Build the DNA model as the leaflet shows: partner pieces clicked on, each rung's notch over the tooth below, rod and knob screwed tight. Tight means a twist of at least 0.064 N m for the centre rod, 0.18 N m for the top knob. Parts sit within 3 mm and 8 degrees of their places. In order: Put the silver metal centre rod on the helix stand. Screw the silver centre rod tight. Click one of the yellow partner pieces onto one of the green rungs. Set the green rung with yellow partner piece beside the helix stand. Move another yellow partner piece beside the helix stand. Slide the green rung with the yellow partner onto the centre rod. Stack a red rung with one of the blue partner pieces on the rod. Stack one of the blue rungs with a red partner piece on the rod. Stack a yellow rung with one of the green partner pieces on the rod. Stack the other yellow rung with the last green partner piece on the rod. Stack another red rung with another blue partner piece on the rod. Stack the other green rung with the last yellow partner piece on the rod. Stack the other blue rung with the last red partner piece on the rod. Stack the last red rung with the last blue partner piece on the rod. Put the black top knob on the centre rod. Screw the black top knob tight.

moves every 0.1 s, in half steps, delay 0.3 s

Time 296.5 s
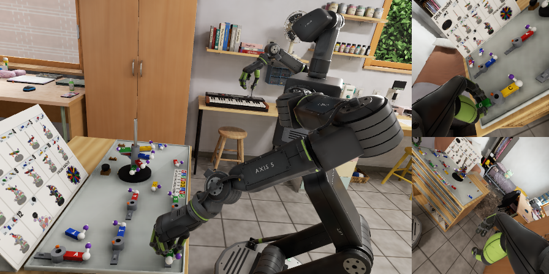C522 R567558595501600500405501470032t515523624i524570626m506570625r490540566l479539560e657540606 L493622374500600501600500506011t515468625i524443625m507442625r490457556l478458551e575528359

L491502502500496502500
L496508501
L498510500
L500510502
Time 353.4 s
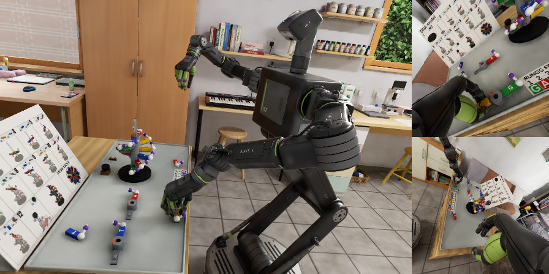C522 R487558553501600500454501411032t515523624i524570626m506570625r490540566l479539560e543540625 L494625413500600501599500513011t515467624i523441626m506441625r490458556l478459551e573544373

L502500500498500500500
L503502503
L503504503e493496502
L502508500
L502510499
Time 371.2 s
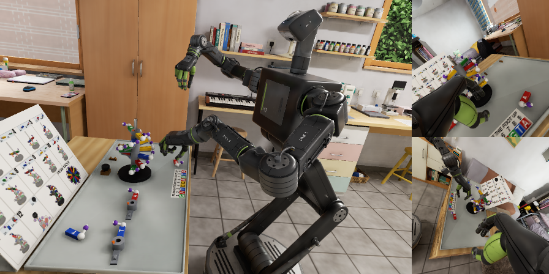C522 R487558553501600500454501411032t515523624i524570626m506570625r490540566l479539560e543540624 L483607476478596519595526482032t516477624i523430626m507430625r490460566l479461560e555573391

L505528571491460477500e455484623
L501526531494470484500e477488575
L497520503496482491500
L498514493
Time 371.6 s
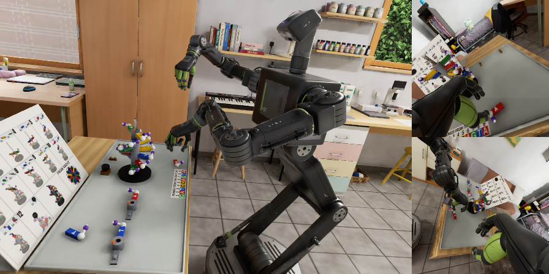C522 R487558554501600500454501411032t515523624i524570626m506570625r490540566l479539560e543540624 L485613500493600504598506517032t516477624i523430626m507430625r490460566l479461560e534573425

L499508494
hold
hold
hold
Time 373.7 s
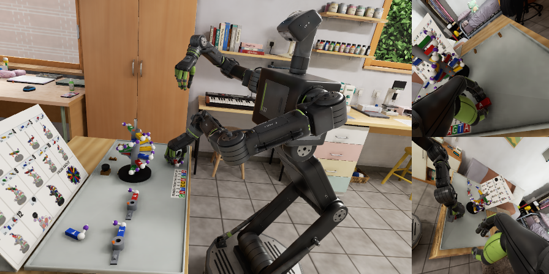C522 R487558553501600500454501411032t515523624i524570626m506570625r490540566l479539560e542540624 L484629501500600500596500528019t515470624i524436626m506437625r490460566l479460560e533578435

Lt499501500i499509499m500500499
Lt500499500i500504499m500502499
Lt501490497i499505498m499505498r500500499l500500499
Lt502481494i498508496m499509496r500500497l500500497
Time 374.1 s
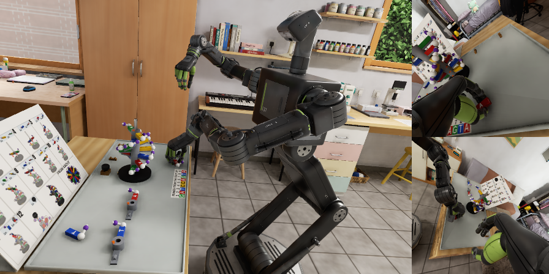C522 R487558553501600500454501411032t515523624i524570626m506570625r490540566l479539560e542540624 L484629501500600501596500528013t515470625i524441626m507442626r490460566l479460560e533578435

Lt503477492i497511496m499510495l501500497
Lr500500497
Lt502479493i498512496r500500497l501499498
Lr500500497l500500498
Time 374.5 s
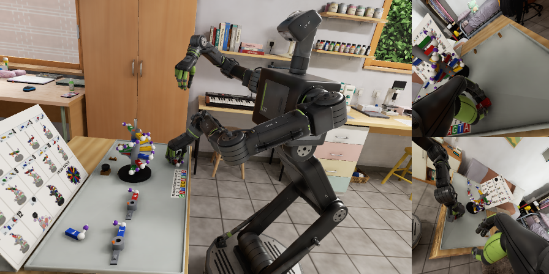C522 R487558553501600500454501411032t515523624i524570626m506570625r490540566l479539560e542540624 L484629502500600501596500528012t515469624i524442626m506442625r490460565l478460558e533578435

Lm500510495r500500497l500500498
Lr500500497l500500498
hold
Lr500499497l500499498
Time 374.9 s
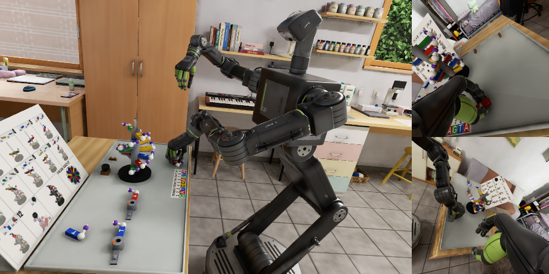C522 R487558553501600500454501411032t515523624i524570626m506570625r490540566l479539560e542540624 L484629502500600501596500528011t515468624i524442626m506443625r490460561l479460555e533578435

L504496499
L505474497e493482496
L501450486500502500500i497511496r499499499l500499499
L499442446
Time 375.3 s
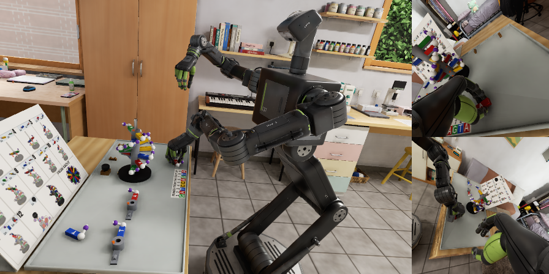C522 R487558553501600500454501411032t515523624i524570626m506570625r490540566l479539560e542540624 L484629501500600501596500528011t515468624i524442626m507443625r490460558l479460553e533578435

L497448403500504500500
L494462375500504500500r500498499l500500499e525474389
L494476365500504500500e539474386
L494486365500504500500e552478389
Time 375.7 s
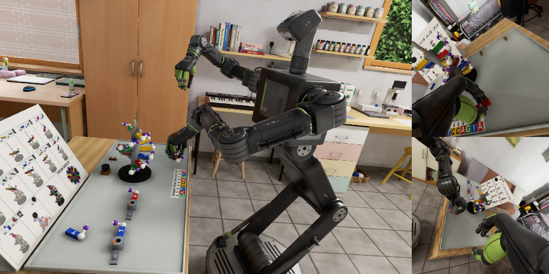C522 R487558554501600500454501411032t515523624i524570626m506570625r490540566l479539560e543540624 L484619494500600500596500526011t515468624i523442626m507443625r490458556l478458551e533574429

L494490365500506500500e560478397
L492494364500506498500e566480407
L490494364500504500500e570480418
L486494365500504500500e569478429
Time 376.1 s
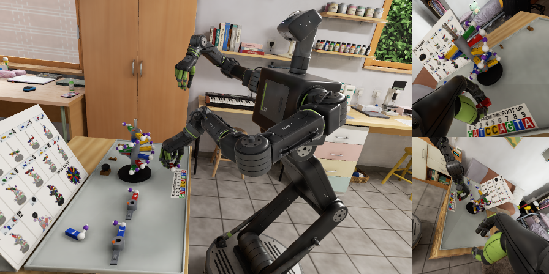C522 R487558553501600500454501411032t515523624i524570626m506570625r490540566l479539560e543540624 L482615464499600500597500523011t515468624i523442626m507443625r490457556l478458551e541568404

L482492366500506500500e564476442
L478492365500506500500e557476452
L473492366500506502500e546478464
L471494367500504500500
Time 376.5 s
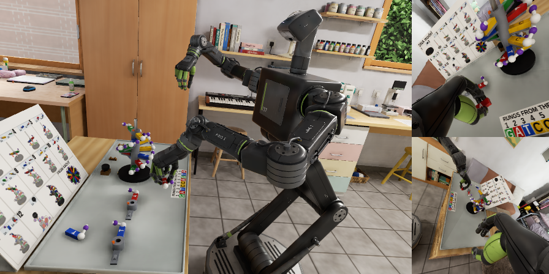C522 R487558553501600500454501411032t515523624i524570626m506570625r490540566l479539560e543540625 L480614438500600501598500520011t515468624i523442626m507443625r490457556l478458551e556564386

L467494366500504500500
L463498367500506502500
L461506373i499510496
L462518388500504502500
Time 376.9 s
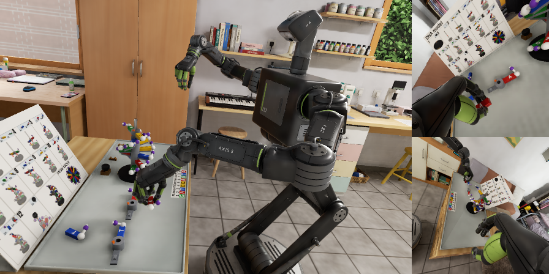C522 R487558553501600500454501411032t515523624i524570626m506570625r490540566l479539560e543541624 L474613409500600501599500515011t515468624i523442626m507443625r490457556l478458551e566559378

L465530409
L475534442498504500500
L486532474
L492524492498502501500
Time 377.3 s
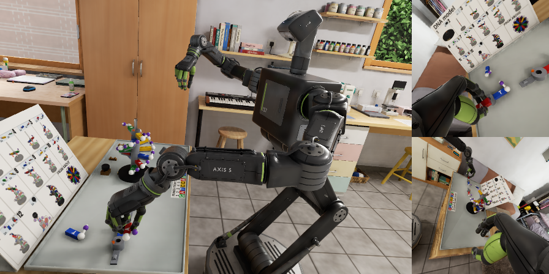C522 R487558553501600500454501411032t515523624i524570626m506570625r490540566l479539560e543541624 L464615378500600501599500512011t515468624i524442626m507443625r490457556l478458551e565559379

L497512497
L500504500
hold
hold
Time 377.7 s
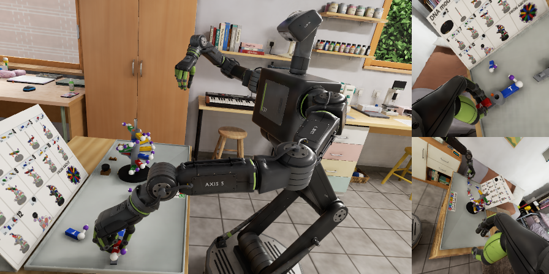C522 R487558553501600500454501411032t515523624i524570626m506570625r490540566l479539560e543541625 L460621372499600500600501510011t515468624i524442626m507443625r490457556l478458551e559563383

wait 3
L502498500
hold
hold
L500504500
L498510500500502500500
L498512500
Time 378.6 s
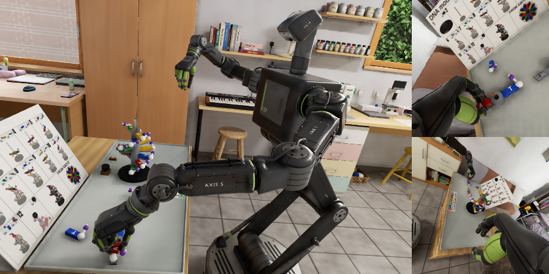C522 R487558553501600500454501411032t515523624i524570626m506570625r490540566l479539560e543541625 L460622372499600500600501510011t515468624i524442626m507443625r490457556l478458551e559563384

L500510500t502478492i498509497m498511495
hold
hold
hold
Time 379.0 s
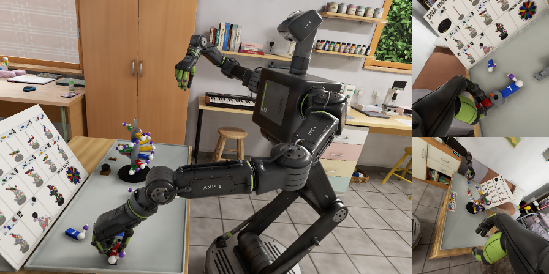C522 R487558553501600500454501411032t515523624i524570626m506570625r490540566l479539560e543541625 L460624372499600500600501509011t515468624i524442626m507443625r490457556l478458551e558564385

hold
L502498499
L504500499
L504504499
L502506499
L502510500
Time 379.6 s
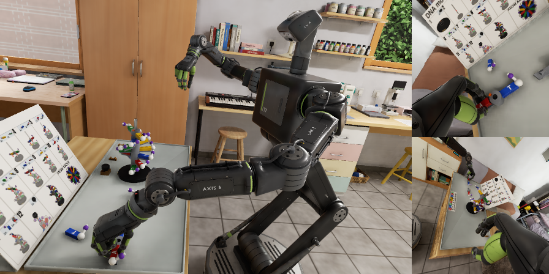C522 R487558553501600500454501411032t515523624i524570626m506570625r490540566l479539560e543541625 L460625372499600500600501509011t515468624i524442626m505443625r490457556l478458551e557564385

L502512500
L502508500
hold
hold
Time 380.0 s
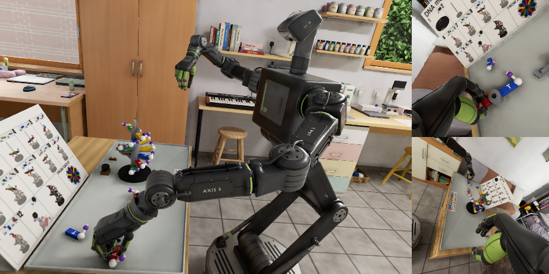C522 R487558553501600500454501411032t515523624i524570626m506570625r490540566l479539560e543541625 L460626372499600500600501509011t515468624i524442626m505443625r490457556l478458551e557565385

L502482500500498500500e504484493
L505456503500494500500
L522432520502482500500
L539424541502470500500
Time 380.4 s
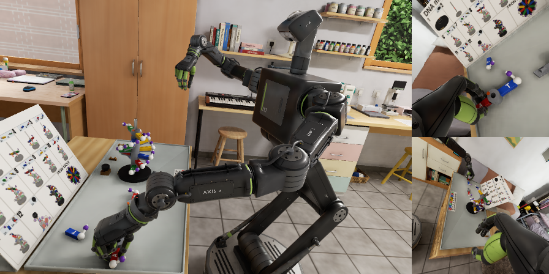C522 R487558553501600500454501411032t515523624i524570626m506570625r490540566l479539560e543541624 L460627372499600500600501509011t515468624i524442626m505443625r490457556l478458551e557566386

L553418552500460500500
L559412562500452500500
L562408567500444498500
L562408567500440498500
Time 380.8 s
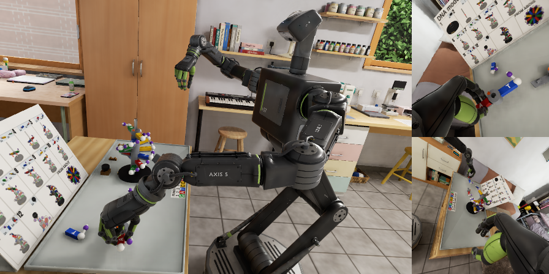C522 R487558553501600500454501411032t515523624i524570626m506570625r490540566l479539560e543541625 L464615376499600500598501522011t515468624i524442626m505443625r490457556l478458551e564558379

L564410567500438498500
L566412568501436496500e465464516
L565410570501436496500e451456525
L563410569501436496500e447438532
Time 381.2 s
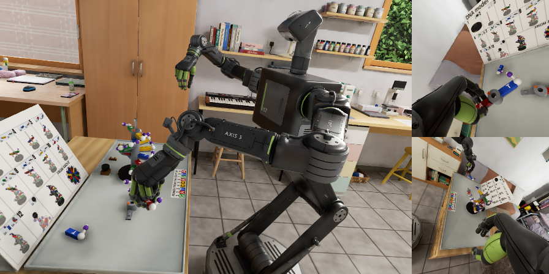C522 R487558553501600500454501411032t515523624i524570626m506570625r490540566l479539560e543541624 L477596391498600500581501559011t515468624i524442626m505443625r490457556l478458551e569551375

L562418567501442496500e457412533
L557418561501450496500e472372538
L555428553499454496500e487364544
L547434543499458496500e494380548
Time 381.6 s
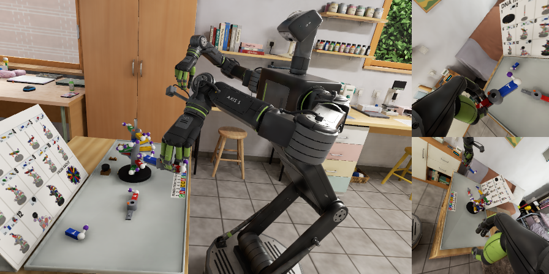C522 R487558553501600500454501411032t515523624i524570626m506570625r490540566l479539560e543541625 L491578406499600500544500590011t515468624i524442626m505443625r490457556l478458551e561542379

L535452531501464496500e498412543
L518474517502480499500e500454525
hold
hold
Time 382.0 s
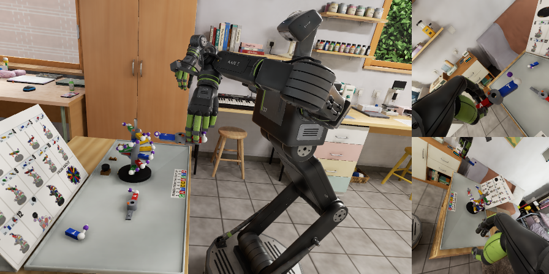C522 R487558553501600500454501411032t515523624i524570626m506570625r490540566l479539560e543540624 L502563417500600500510500599011t515468624i524442626m505443625r490457556l478458551e557515388

L502498499500500498500
Lt501479492m500511494
hold
B501499499
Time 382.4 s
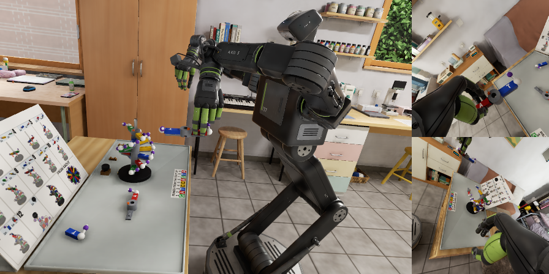C522 R487558553501600500454501411032t515523624i524570626m506570625r490540566l479539560e543540624 L504560420500600501501499600011t515468624i524442626m505443625r490457556l478458551e557509391

B502498497
B503498495
B504497494
B505495493
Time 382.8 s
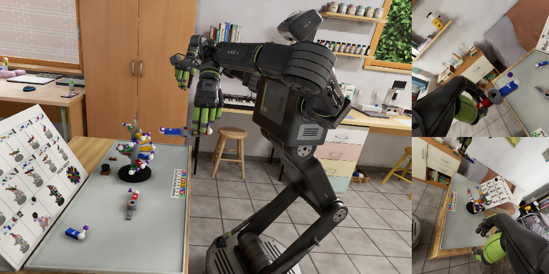C522 R487558553501600500454501411032t515523624i524570626m506570625r490540566l479539560e543540625 L505560420501600501501499600011t515468624i524442626m506443625r490457556l478458551e557509391

B505494492
B506494490
B507494489
B507493489
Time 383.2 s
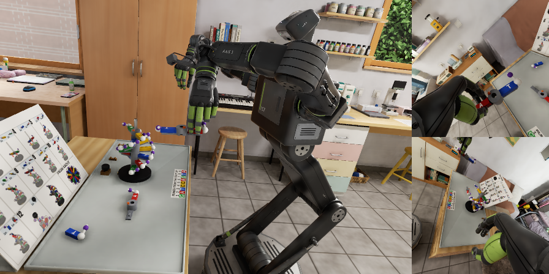C522 R486558556501600500452501412032t515523624i524570626m506570625r490540566l479539560e543540626 L501560422501600501503499600011t515468624i524442626m506443625r490457556l478458551e553509393

B507493489
B507493489
B507493489
B507494490
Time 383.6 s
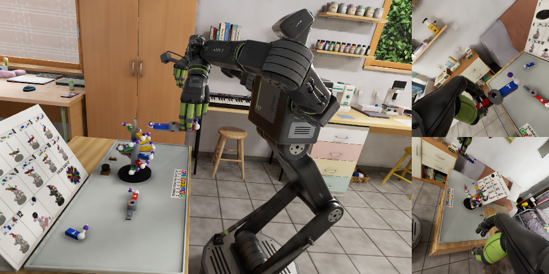C522 R484558562501600500449501414032t515523624i524570626m506570625r490540566l479539560e543540630 L495560427501600501506499600011t515468624i524442626m506443625r490457556l478458551e546509396

B506494491
B506495492
B505496493
B504496494
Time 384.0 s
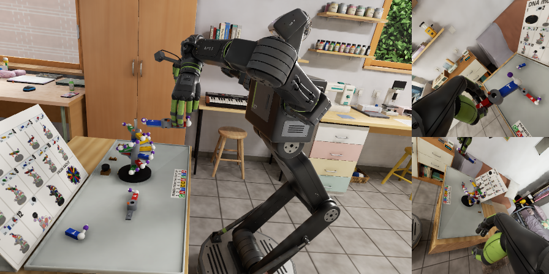C522 R482558567501600500447501415032t515523624i524570626m506570625r490540566l479539560e544540634 L489560433501600500510499600011t515468624i524442626m506443625r490457556l478458551e539509400

B502497496
B501499498
hold
hold
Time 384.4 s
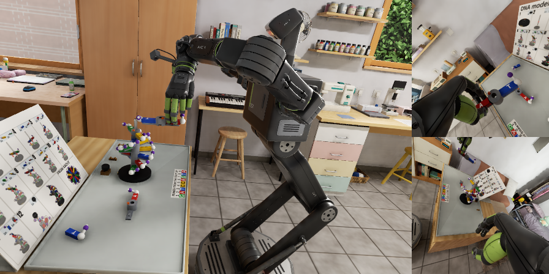C522 R481558571501600500445501417032t515523624i524570626m506570625r490540566l479539560e544540636 L484560436501600500512499599011t515468624i524442626m506443625r490457556l478458551e534509402

B501499499
hold
B501499498
B501499497
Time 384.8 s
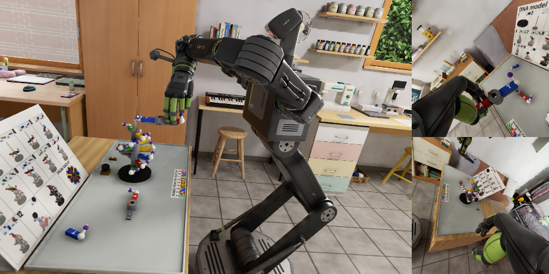C522 R481558572501600500444501417032t515523624i524570626m506570625r490540566l479539560e544540637 L484560437501600500512499599011t515468624i524442626m506443625r490457556l478458551e533509403

B502498497
Lt500479492i497511496 B502498497
B503498497
L502498499 B503497496
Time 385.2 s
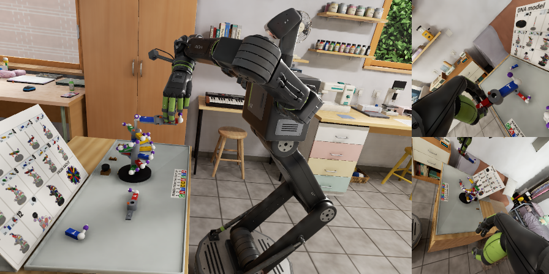C522 R480558573501600500444501417032t515523624i524570626m506570625r490540566l479539560e544540637 L483560438501600500513499599011t515468624i524442626m506443625r490457556l478458551e532509404

B503497496
B503497495
B503497495
B503497495
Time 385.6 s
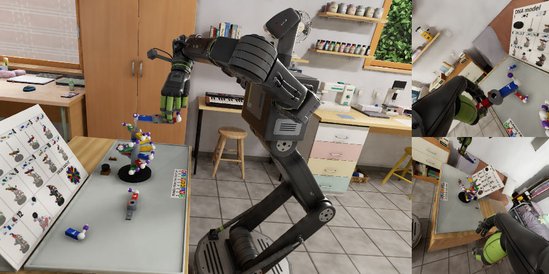C522 R480558575501600500443501418032t515523624i524570626m506570625r490540566l479539560e544540638 L481560440501600500514499599011t515468624i523442626m506443625r490457556l478458551e529509405

B503497495
B504497494
B504496494
B504496494
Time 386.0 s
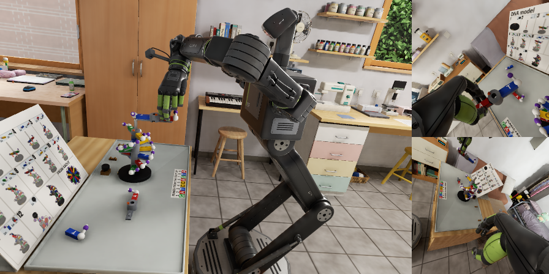C522 R479558577501600500442501419032t515523624i524570626m506570625r490540566l479539560e545540640 L478560443501600500515499599011t515468624i523442626m506443625r490457556l478458551e526509407

B504496494
B504497494
B504497494
Li499510497 B504496494
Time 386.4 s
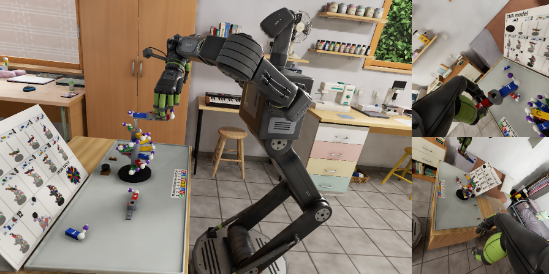C522 R478558580501600500440501420032t515523624i524570626m506570625r490540566l479539560e545540642 L475560446501600500517499599011t515468624i523442626m506443625r490457556l478458551e522509409

B503496495
B503497495
B504497495
B504497495
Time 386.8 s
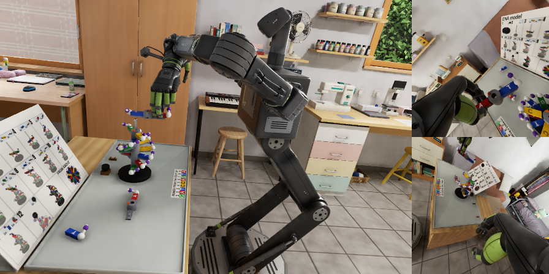C522 R478558583501600500439501421032t515523624i524570626m506570625r490540566l479539560e546540644 L472560449501600500519499598011t515468624i523442626m506443625r490457556l478458551e519509411

B503497495
B503497495
B503497496
B502497496
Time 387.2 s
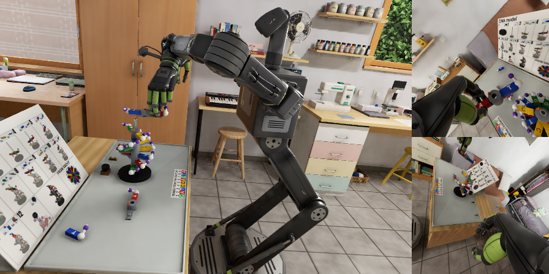C522 R477558586501600500438501422032t515523624i524570626m506570625r490540566l479539560e546540645 L469560452501600500521499598011t515468624i524442626m506443625r490457556l478458551e515509414

B502498496
B502498497
B502498498
B502499498
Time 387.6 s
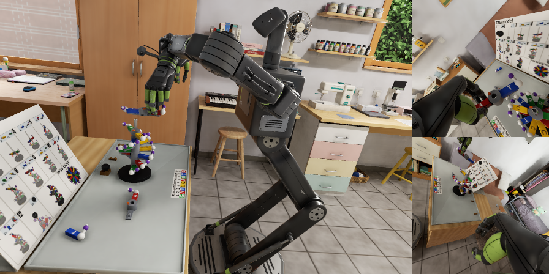C522 R477558589501600500437501423032t515523624i524570626m506570625r490540566l479539560e547540647 L467560455501600500522499598011t515468624i524442626m506443625r490457556l478458551e513509416

B501499498
hold
B500500499
hold
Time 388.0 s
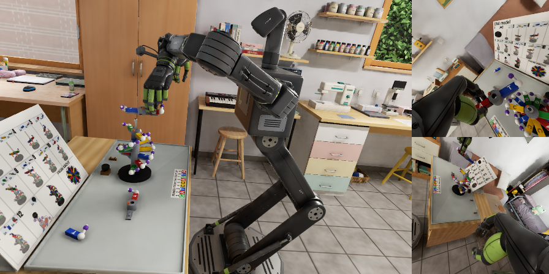C522 R477558590501600500436501423032t515523624i524570626m506570625r490540566l479539560e547540648 L466560456501600500523499597011t515468624i524442626m506443625r490457556l478458551e511509417

B502499498
B503497496
B505495493
B506494491
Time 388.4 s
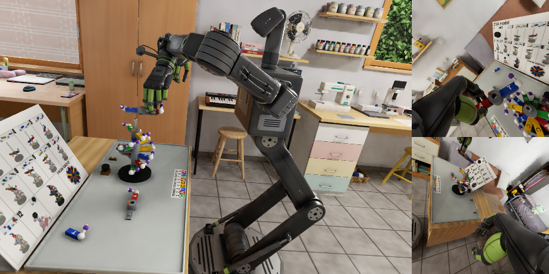C522 R477558591501600500436501423032t515523624i524570626m506570625r490540566l479539560e547540648 L465560457501600500523499597011t515468624i524442626m506443625r490457556l478458551e510509417

B506494490
B506495491
B505496493
B503497496
